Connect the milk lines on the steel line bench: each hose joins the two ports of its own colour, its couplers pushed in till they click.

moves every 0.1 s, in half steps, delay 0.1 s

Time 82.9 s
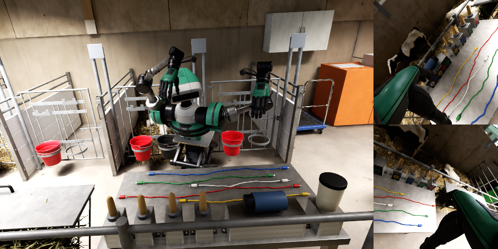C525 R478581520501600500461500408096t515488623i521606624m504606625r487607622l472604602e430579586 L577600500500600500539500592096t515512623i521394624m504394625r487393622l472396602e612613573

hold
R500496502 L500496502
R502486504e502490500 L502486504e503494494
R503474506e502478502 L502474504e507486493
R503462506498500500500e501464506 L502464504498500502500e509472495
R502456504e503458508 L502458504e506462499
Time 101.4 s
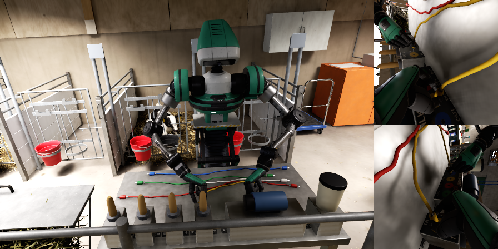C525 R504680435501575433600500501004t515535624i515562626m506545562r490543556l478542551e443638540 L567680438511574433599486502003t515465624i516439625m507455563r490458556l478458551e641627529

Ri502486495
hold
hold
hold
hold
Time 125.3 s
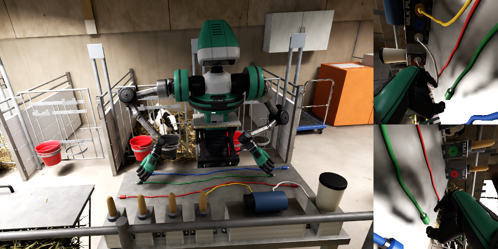C525 R428684489433574498502499400022t515521624i515573625m507544574r490540566l478539559e411591555 L601683493567574498503500600021t515479625i515428625m507457574r491459566l478461560e637640570

hold
R496514498t500505500i500495500 L500516498t500494500i500504500
R494526498502498500500 L500530498
R494528500i500495500 L500532500t500494500i500504500
R496522500t500504500i500495500 L500526502t500495500i500504500
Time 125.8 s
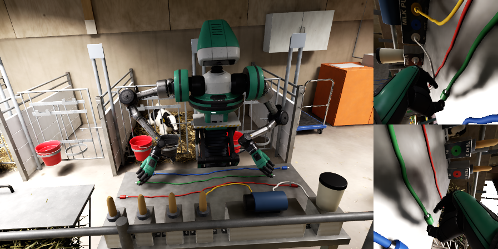C525 R427688488433574498503500400016t515525624i515569625m507544574r490540566l478539559e411593555 L601688493567574498503500600015t515474625i515431625m507457574r491459566l478461560e637640570

R498514500t500504500i500495500 L500516500t500495500i500504500
R500506500t500504500i500495500 L500508500t500495500i500504500
Rt500504500i500494500 Lt500495500i500504500
Rt500504500i501494500 Lt500495500i500504500
Rt500504500i501493500 Lt500494500i500505500
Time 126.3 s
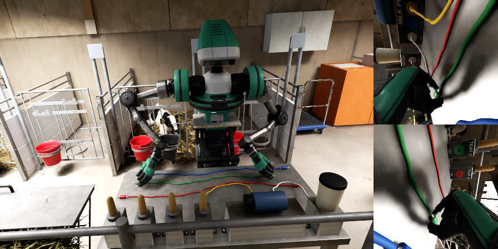C525 R427690488433574498503500400009t515530624i515564626m507544574r490540566l478539559e412595555 L601691493567574498503500600006t515468625i515436625m507457574r491459566l478461560e636641570

Rt500504500i501492499 Lt501494498i501505499
Rt500501500i501494499 Lt502484494i503516495m500500498r499500498l501499498
R498504502t501511497i502485495m500500499r500500499l501500499 Lt503479491i504521492m500500497r499500497
Rt502522492i504476490m500500497r500500497l501500497 Lt501487495i502513495m500500497l501499497
Rt503530487i506469485 Lt501486495i502516494m500500497r500500497
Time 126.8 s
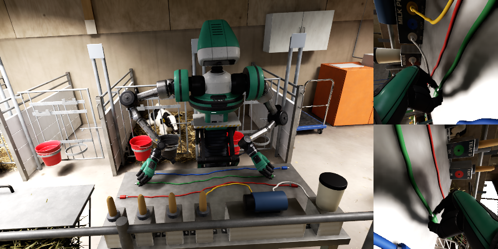C525 R427690488433574498503500400005t515532625i515560626m507544574r490540565l479539559e412595555 L601691493567574498503500600002t515464624i516437626m507457572r490459564l479460558e636641570

R500500502m500500497r500500497 L498498498t502481493i503520492m500500497r500500497l501500498
R504482496i506469485m500500497r500500497l501501498 L496482492t501488496i501513496m500500497l500500498
R506458486502500500500m500500497l501501498 L494462484m500500497r500500497l500500498
R510444478506492500500t502522492i504476490m500500497r500500497l501501498 L488444476500508500500m500500497l500500498
R512444474514480500500t501513496i502484495m500500497r500501497l500500498 L480434468500516500500i502513496m500500497r500499497l500499498
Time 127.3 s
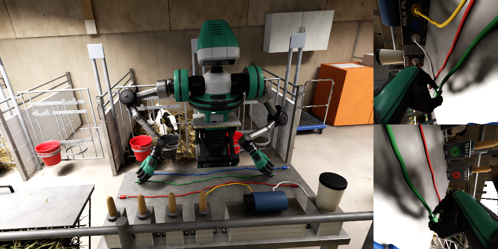C525 R428685486433574498504501400003t515534624i516560626m507544569r490540561l479540555e411593555 L600685491567574498503500600003t515465624i515437625m507457567r490459560l479460555e636641569

R514452468520470498500t502513496m500500497l500500498 L462440458502528498500
R516460462524464496500m500500497r500501497l500500498 L444454452504538496500m500499497r500499498l500499498e496504454
R518470456526460494500t502515495i503482494m500500497l500501498 L434470450504542496500t501486495i502514495r500499498l500499498e494504452
R518478454524458492500t502519493i504480492r500501498 L432482452504544498500t502483494i503517494
R520484452522456488500t502522492i504477490m500501498 L434492454504544498500t502481493i503520493r500499499
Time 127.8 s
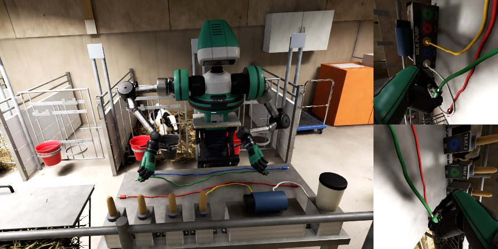C525 R433674476437577494534520408004t515533624i516560626m507544564r490541557l478541552e410583556 L587673478565573479534497594003t515465624i515438625m507456563r490458557l478458551e635642559

R520488452518456486500t503525490i504474488r500502499l500501499 L434498456502544498500t503478491i504522491r500499499
R520492452514456486500t504527489i502472487 L436502458502544498500t503475490i505525490
R520494450510454484500t507530487i500470485 L438500460504544500500t503472488i505527488
R520496450502454484500i504471485 L438502460504544500500t503473488
R520498452496454484500t508530487i505471486 L438502458504546498500
